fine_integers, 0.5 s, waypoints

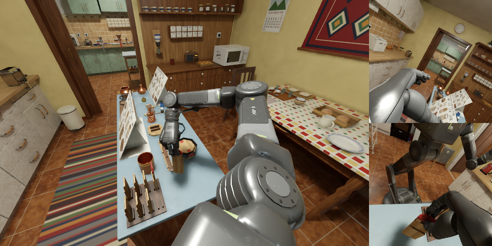R 307 -382 223, -15 0 -99, -38 92 6, 3, tips 15 37 124, 24 55 126, 7 55 126, -10 43 56, -22 42 51. L 498 12 527, 22 -93 -28, -96 -14 -26, 96, tips 15 12 123, 21 -106 124, 4 -106 125, -13 -107 122, -28 -104 102. Base. Head -55 37. Camera 43 -73 688, 46 -65 -60, -81 -58 0
30660,-38225,22310,5920,-29394,-422,318,1525,3673,12433,2419,5481,12567,663,5500,12558,-998,4326,5556,-2177,4171,5090,49756,1150,52703,14657,-15327,13619,9600,1501,1197,12309,2111,-10564,12424,397,-10618,12530,-1256,-10690,12154,-2815,-10437,10222,0,0,0,-9518,6455

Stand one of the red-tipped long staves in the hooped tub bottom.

30919,-41879,22412,-3070,-29916,-1036,0,1662,5013,11967,2227,4796,12327,594,4803,12239,-1031,4273,5564,-2137,4170,5092,49740,1164,52712,14663,-15338,13618,9600,1500,1195,12310,2112,-10562,12425,397,-10616,12531,-1257,-10692,12153,-2815,-10435,10223,5,-15,-1,-9527,6470
